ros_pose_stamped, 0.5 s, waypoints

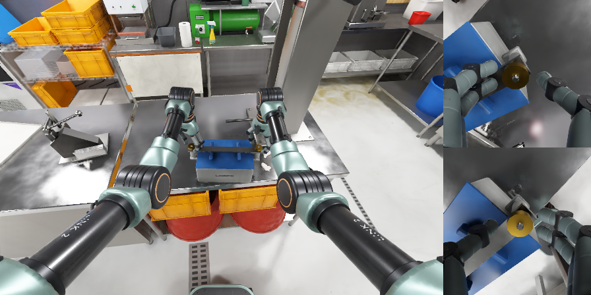R 649 -157 167, 0 0 -100, -69 -73 0, 46, tips 0 -31 145, 12 32 147, -12 31 147. L 655 129 164, 0 0 -100, 59 81 0, 46, tips 0 32 145, 12 -31 147, -12 -31 146. Base. Head 0 49. Camera 135 0 753, 65 0 -76, 0 -100 0
right_pose: {position: {x: 0.6491, y: -0.1567, z: 0.1671}, orientation: {x: 0.929, y: -0.369, z: 0.001, w: 0.001}}
right_gripper: {position: 0.0459}
right_thumb: {thumb_x: 0.0000, thumb_y: -0.0315, thumb_z: 0.1454}
right_index: {index_x: 0.0115, index_y: 0.0320, index_z: 0.1466}
right_middle: {middle_x: -0.0115, middle_y: 0.0309, middle_z: 0.1466}
left_pose: {position: {x: 0.6550, y: 0.1288, z: 0.1644}, orientation: {x: -0.312, y: -0.950, z: 0.000, w: 0.001}}
left_gripper: {position: 0.0456}
left_thumb: {thumb_x: 0.0000, thumb_y: 0.0318, thumb_z: 0.1449}
left_index: {index_x: 0.0115, index_y: -0.0305, index_z: 0.1466}
left_middle: {middle_x: -0.0115, middle_y: -0.0313, middle_z: 0.1461}
base: {forward: 0.0000, left: 0.0000, turn_left: 0.000}
head: {pan: -0.001, tilt: 0.856}

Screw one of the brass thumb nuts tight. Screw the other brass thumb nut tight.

right_pose: {position: {x: 0.6589, y: -0.1930, z: 0.2310}, orientation: {x: 0.976, y: -0.216, z: 0.002, w: 0.001}}
right_gripper: {position: 0.0692}
right_thumb: {thumb_x: 0.0000, thumb_y: -0.0436, thumb_z: 0.1454}
right_index: {index_x: 0.0115, index_y: 0.0425, index_z: 0.1467}
right_middle: {middle_x: -0.0115, middle_y: 0.0425, middle_z: 0.1466}
left_pose: {position: {x: 0.6550, y: 0.1649, z: 0.2287}, orientation: {x: -0.155, y: -0.988, z: -0.001, w: 0.028}}
left_gripper: {position: 0.0694}
left_thumb: {thumb_x: 0.0000, thumb_y: 0.0436, thumb_z: 0.1449}
left_index: {index_x: 0.0115, index_y: -0.0428, index_z: 0.1466}
left_middle: {middle_x: -0.0115, middle_y: -0.0427, middle_z: 0.1461}
base: {forward: 0.0001, left: -0.0001, turn_left: 0.000}
